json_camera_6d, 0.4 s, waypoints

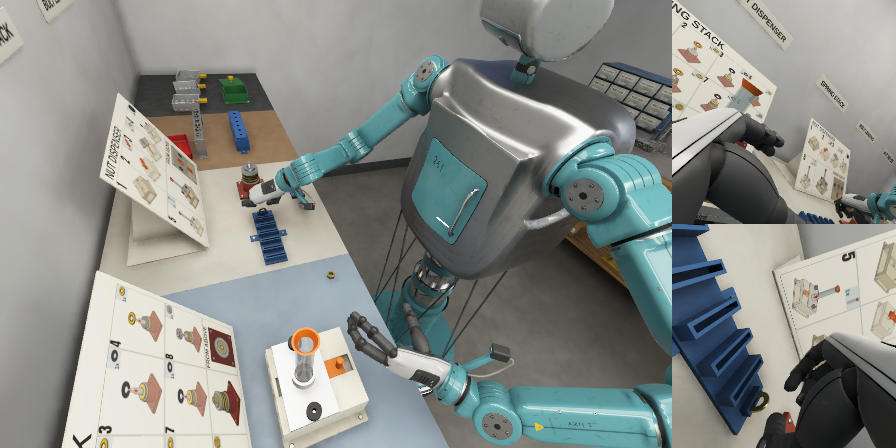R -226 -59 907, -30 25 92, -93 16 -34, 15, tips 17 26 107, 17 69 108, 6 43 74. L 85 165 546, -38 -62 68, 88 -4 47, 96, tips 15 12 123, 21 -106 124, 4 -106 125. Base. Camera 641, 10 -72 -69
{"right": {"position": [-0.226, -0.059, 0.907], "rotation": [0.230, 0.956, -0.183, -0.926, 0.158, -0.342], "gripper": 0.015, "thumb": [0.017, 0.026, 0.107], "index": [0.017, 0.069, 0.108], "middle": [0.006, 0.043, 0.074]}, "left": {"position": [0.085, 0.165, 0.546], "rotation": [0.267, -0.781, -0.565, 0.884, -0.035, 0.466], "gripper": 0.096, "thumb": [0.015, 0.012, 0.123], "index": [0.021, -0.106, 0.124], "middle": [0.004, -0.106, 0.125]}, "base": [0.000, 0.000, 0.000]}

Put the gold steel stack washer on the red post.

{"right": {"position": [-0.227, -0.043, 0.921], "rotation": [0.222, 0.964, -0.145, -0.927, 0.162, -0.338], "gripper": 0.016, "thumb": [0.017, 0.025, 0.106], "index": [0.017, 0.069, 0.108], "middle": [0.006, 0.043, 0.074]}, "left": {"position": [0.085, 0.165, 0.546], "rotation": [0.267, -0.781, -0.565, 0.884, -0.035, 0.466], "gripper": 0.096, "thumb": [0.015, 0.012, 0.123], "index": [0.021, -0.106, 0.124], "middle": [0.004, -0.106, 0.125]}, "base": [0.000, 0.000, 0.000]}
